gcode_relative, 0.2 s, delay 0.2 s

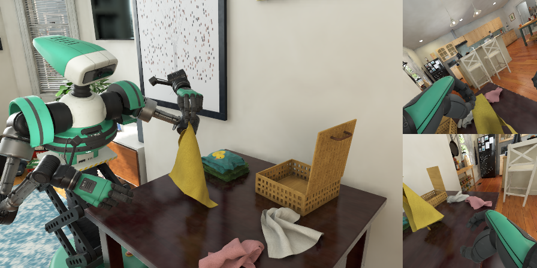R 522 -141 886, -6 73 -68, 100 9 1, 43, tips 15 18 125, 24 76 125, 6 76 126, -10 41 66, -22 39 60. L 549 128 1059, 37 -32 -87, -83 30 -47, 0, tips 16 -45 122, 23 -53 124, 6 -55 125, -10 -43 56, -22 -41 51. Camera 1264 -603 1352, -63 71 -32, 75 66 -3

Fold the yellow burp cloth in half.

T1 G91 G1 X0.0 Y0.0 Z0.0 A0.0 B0.0 C0.0 S43.7
